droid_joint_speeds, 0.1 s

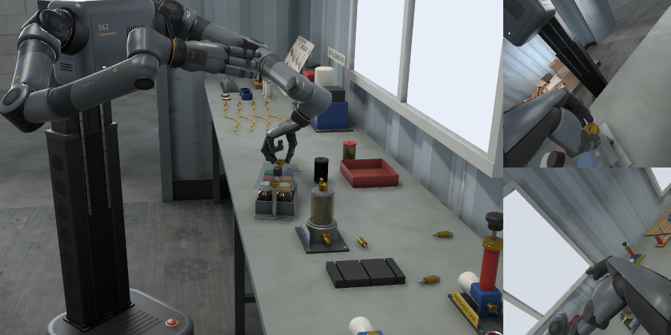R joints 34 46 -15 92 -79 47 -139, 614 -67 473, -8 97 -22, 100 7 -7, 96, tips 17 -13 122, 29 106 123, 6 107 125, -18 107 121. L joints 49 48 -53 75 100 -103 -120, 520 248 118, 0 0 -100, 89 45 0, 24, tips 21 -25 124, 25 -65 125, 6 -66 124, -14 -42 57. Torso joints 759. Base. Camera 1548 -1155 692, -60 73 -33, 78 63 0

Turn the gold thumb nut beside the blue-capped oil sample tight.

[-0.01, 0.00, 0.01, -0.01, 0.01, 0.00, -0.01, 0.00, 0.000, 0.000, 0.000, 0.000, 0.000, 0.000, 0.000, 0.000, 0.000, 0.000, 0.000, 0.000, -0.46, 0.35, 0.41, 0.42, 0.19, 0.83, 1.34, 0.64, -0.017, 0.023, 0.001, 0.006, -0.040, 0.000, 0.000, -0.010, 0.005, -0.001, 0.010, 0.030, 0.000, 0.000, 0.000, 0.00]
